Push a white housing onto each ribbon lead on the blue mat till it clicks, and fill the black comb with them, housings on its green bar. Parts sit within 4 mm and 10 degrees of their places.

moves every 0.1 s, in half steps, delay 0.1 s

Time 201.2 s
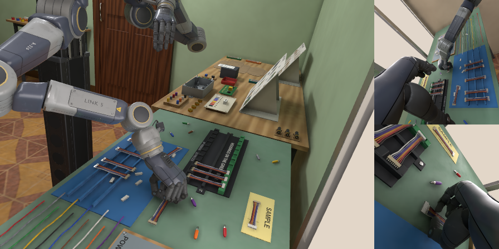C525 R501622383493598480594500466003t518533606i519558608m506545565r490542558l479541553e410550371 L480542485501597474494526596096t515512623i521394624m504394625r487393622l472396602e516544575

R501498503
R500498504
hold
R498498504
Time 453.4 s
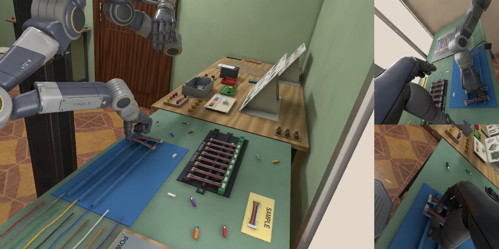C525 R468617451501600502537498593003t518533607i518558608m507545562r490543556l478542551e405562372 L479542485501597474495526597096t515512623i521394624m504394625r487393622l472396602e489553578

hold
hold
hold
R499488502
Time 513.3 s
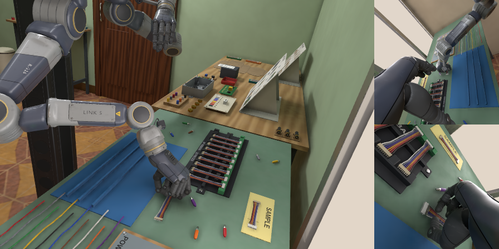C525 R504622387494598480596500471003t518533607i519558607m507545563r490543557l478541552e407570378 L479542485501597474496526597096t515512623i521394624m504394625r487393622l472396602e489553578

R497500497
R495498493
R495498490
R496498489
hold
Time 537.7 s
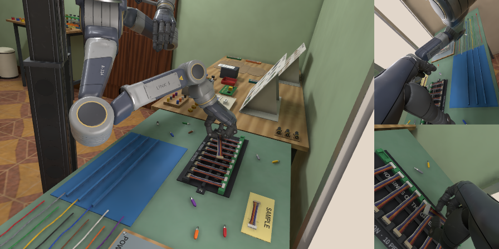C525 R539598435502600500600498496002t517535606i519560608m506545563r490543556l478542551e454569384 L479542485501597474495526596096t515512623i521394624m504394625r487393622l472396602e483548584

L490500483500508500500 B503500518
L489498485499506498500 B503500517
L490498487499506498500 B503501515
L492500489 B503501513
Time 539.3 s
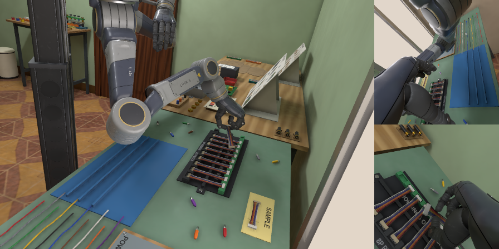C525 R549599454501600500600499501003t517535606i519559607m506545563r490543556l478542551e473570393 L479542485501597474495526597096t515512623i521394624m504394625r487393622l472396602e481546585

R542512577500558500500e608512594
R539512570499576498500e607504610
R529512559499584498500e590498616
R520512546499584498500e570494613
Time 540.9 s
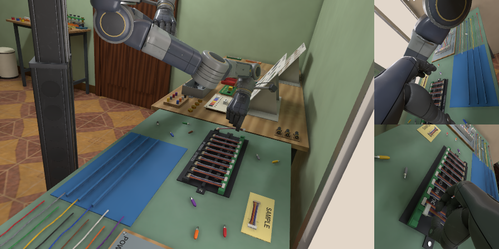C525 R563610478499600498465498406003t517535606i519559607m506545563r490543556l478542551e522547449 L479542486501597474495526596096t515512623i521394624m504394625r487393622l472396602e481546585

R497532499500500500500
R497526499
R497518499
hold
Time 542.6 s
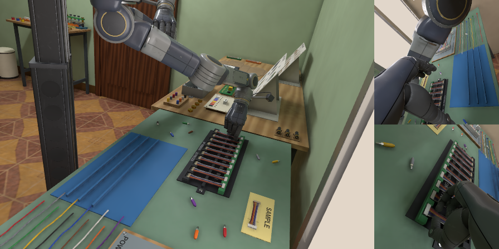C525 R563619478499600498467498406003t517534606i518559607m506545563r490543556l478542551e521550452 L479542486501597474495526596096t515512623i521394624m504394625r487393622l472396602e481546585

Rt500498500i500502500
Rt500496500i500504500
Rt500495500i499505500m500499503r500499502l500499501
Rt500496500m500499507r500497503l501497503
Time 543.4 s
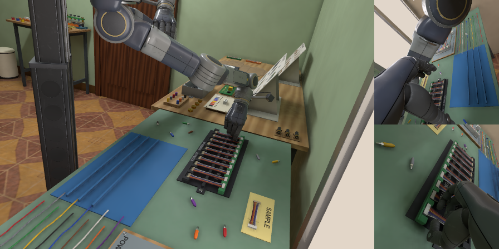C525 R563619478499600498467498406010t517529606i518565607m506543571r490540562l479539556e521550452 L479542486501597474495526596096t515512623i521394624m504394625r487393622l472396602e481546585

R497486499r500500502
R497478499m500500501r500500502l500500502
R499470498m500500501r500500502
R496466497500498500500r500500502l501500502
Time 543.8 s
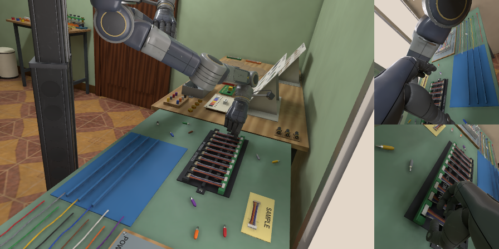C525 R563616479499600498467498406011t518529606i518565607m506543574r490540564l478539558e522549451 L479542486501597474495526596096t515512623i521394624m504394625r487393622l472396602e481546585

R492458488502492499500
R485450478502482499500e512470447
R478448464500470500500e512454428
R470448452500462500500e506452417
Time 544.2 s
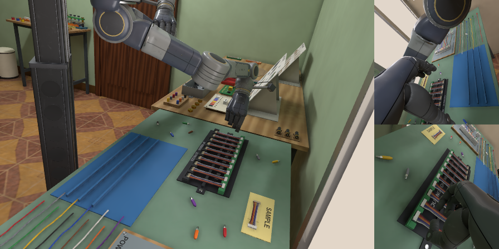C525 R562608476500600499473499404011t518529606i518565607m506543574r490540566l479539560e523545444 L480542486501597474495526596096t515512623i521394624m504394625r487393622l472396602e481546585

R467442445500456500500e498446410
R464432444500454500500e494420410
R465426446501452502500e488394417
R465426446501452502500e477382425
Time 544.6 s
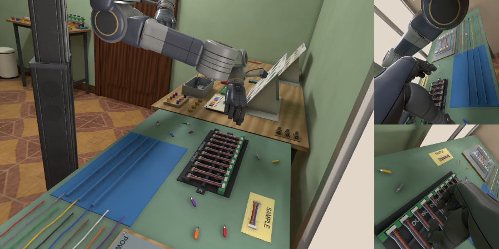C525 R556595465501600499505499400011t518529606i518566607m506543574r490540566l479539560e523532424 L479542485501597474495526596096t515512623i521394624m504394625r487393622l472396602e481546585

R465426446501454502500e462388427
R463428447499454503500
R464432449499454503500e441464420
R470434452500458500500e436492418
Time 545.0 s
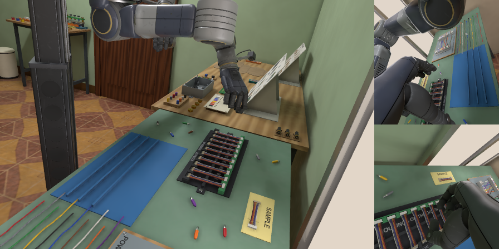C525 R548579453500600500540500408011t518529606i518566607m506543574r490540566l479539560e515509406 L479542486501597474495526596096t515512623i521394624m504394625r487393622l472396602e481546585

R476448460500468500500e444502434
R482462473500476500500e457498457
R489480487e477496480
Re495500494
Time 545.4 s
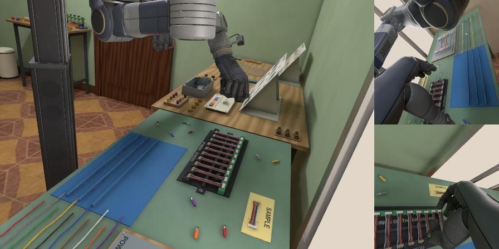C525 R543568444500600500563500422011t518529606i518566607m506543574r490540566l479539560e502507392 L479542485501597474495526596096t515512623i521394624m504394625r487393622l472396602e481546585

R499498503500500500500
hold
Rt499495500i499504500
Rt498488502i498512500
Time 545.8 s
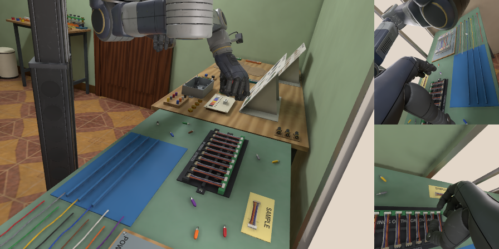C525 R543567443500600500564500423011t518529606i518566607m506543574r490540566l479539560e501507391 L480542486501597474494526596096t515512623i521394624m504394625r487393622l472396602e481546585

Rt497485508i498520512
Rt498482515i498523518
Rt500475515i499522514
Rt502476508i501515504
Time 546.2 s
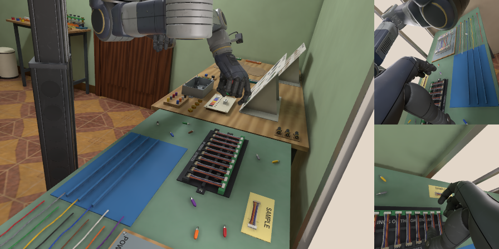C525 R543567443500600500563500423038t515513615i515587620m506544574r490540566l479539560e501507391 L479542485501597474495526596096t515512623i521394624m504394625r487393622l472396602e481546585

Rt501485502i501511499
Rt499493499
hold
hold
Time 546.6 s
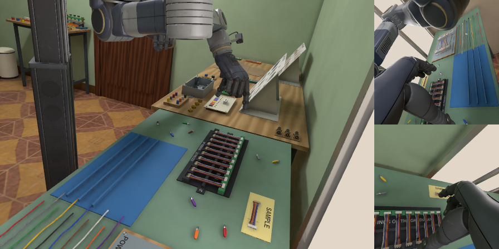C525 R543567443500600500563500423070t516489624i515605624m506544574r490540566l479539560e501507391 L480542485501597474495526596096t515512623i521394624m504394625r487393622l472396602e481546585

hold
Rt500499500
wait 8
R497498504
hold
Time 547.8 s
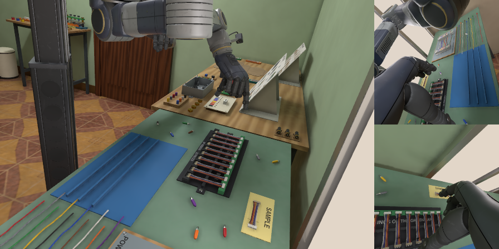C525 R543567443500600500563500423072t515488623i515606624m506544574r490540566l479539560e501507391 L480542485501597474495526596096t515512623i521394624m504394625r487393622l472396602e481546585

hold
hold
hold
hold
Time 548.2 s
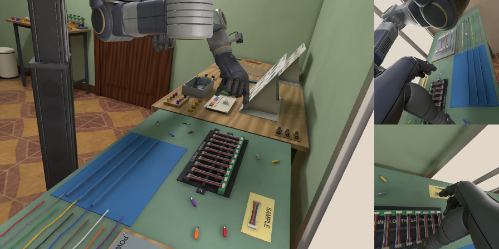C525 R543567443500600500563500423072t515488623i515606624m506544574r490540566l479539560e502507391 L480542485501597474495526596096t515512623i521394624m504394625r487393622l472396602e481546585

hold
hold
hold
hold
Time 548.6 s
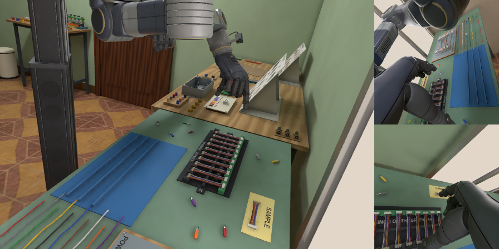C525 R543567443500600500563500423072t515488623i515606624m506544574r490540566l479539560e502507391 L480542485501597474495526596096t515512623i521394624m504394625r487393622l472396602e481546585

hold
hold
hold
hold
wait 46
done
